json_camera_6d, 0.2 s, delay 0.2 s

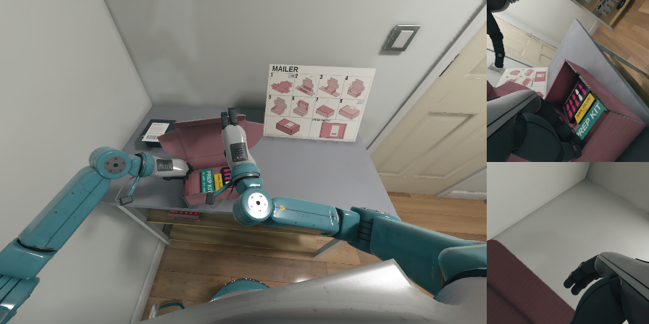R -40 -86 477, -17 -45 87, -8 -88 -47, 65, tips 15 7 124, 21 87 125, 4 87 125. L -198 49 591, 1 30 95, -97 23 -7, 0, tips 14 -41 124, 21 -49 125, 4 -49 125. Base. Camera 581, 0 -62 -78
{"right": {"position": [-0.040, -0.086, 0.477], "rotation": [-0.982, 0.150, -0.119, -0.077, -0.878, -0.472], "gripper": 0.065, "thumb": [0.015, 0.007, 0.124], "index": [0.021, 0.087, 0.125], "middle": [0.004, 0.087, 0.125]}, "left": {"position": [-0.198, 0.049, 0.591], "rotation": [0.238, 0.926, -0.294, -0.971, 0.229, -0.067], "gripper": 0.000, "thumb": [0.014, -0.041, 0.124], "index": [0.021, -0.049, 0.125], "middle": [0.004, -0.049, 0.125]}, "base": [0.000, 0.000, 0.000]}

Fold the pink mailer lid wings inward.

{"right": {"position": [-0.026, -0.079, 0.482], "rotation": [-0.941, 0.313, -0.127, -0.246, -0.892, -0.379], "gripper": 0.053, "thumb": [0.015, 0.013, 0.124], "index": [0.021, 0.081, 0.125], "middle": [0.004, 0.081, 0.125]}, "left": {"position": [-0.199, 0.043, 0.583], "rotation": [0.237, 0.924, -0.300, -0.972, 0.226, -0.072], "gripper": 0.000, "thumb": [0.016, -0.047, 0.123], "index": [0.020, -0.043, 0.123], "middle": [0.004, -0.048, 0.125]}, "base": [0.000, 0.000, 0.000]}
